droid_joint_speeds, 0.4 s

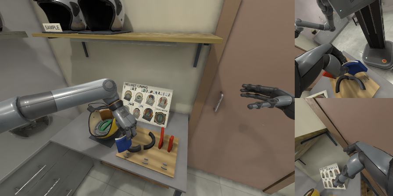R joints -8 39 48 131 89 -64 58, 477 -394 384, 46 86 -23, 89 -45 10, 96, tips 17 -13 122, 29 106 123, 6 107 125, -18 107 121. L joints 76 64 -67 108 133 -78 -75, 458 82 189, -4 -5 -100, 65 76 -6, 7, tips 17 -32 123, 24 -56 124, 6 -54 124, -13 -42 56. Torso joints 579. Base. Camera 139 -2 608, 83 -2 -55, -2 -100 0

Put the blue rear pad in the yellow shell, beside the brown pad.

[0.00, 0.00, 0.00, 0.00, 0.00, 0.00, 0.00, 0.00, 0.000, 0.000, 0.000, 0.000, 0.000, 0.000, 0.000, 0.000, 0.000, 0.000, 0.000, 0.000, -0.08, 0.64, 0.10, 0.11, 0.06, 0.26, 0.39, 1.00, 0.000, 0.000, 0.000, 0.000, 0.000, 0.000, 0.000, 0.000, 0.000, 0.000, -0.002, 0.000, -0.001, 0.000, 0.000, 0.000]
